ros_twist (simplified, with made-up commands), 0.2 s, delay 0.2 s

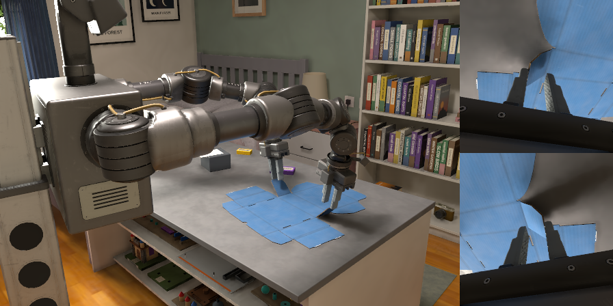R 685 -118 675, 0 20 -98, 3 -98 -20, 26. L 677 139 675, 1 -20 -98, 3 -98 20, 26. Base. Camera -112 -973 1209, 45 83 -31, 87 -49 -3

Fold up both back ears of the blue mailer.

right_twist: {linear: {x: -0.003, y: 0.006, z: -0.066}, angular: {x: 0.19, y: 0.01, z: 0.00}}
right_gripper: {position: 0.026}
left_twist: {linear: {x: 0.001, y: -0.010, z: -0.069}, angular: {x: -0.14, y: -0.03, z: 0.00}}
left_gripper: {position: 0.026}
cmd_vel: {linear: {x: 0.000, y: 0.000}, angular: {z: 0.00}}
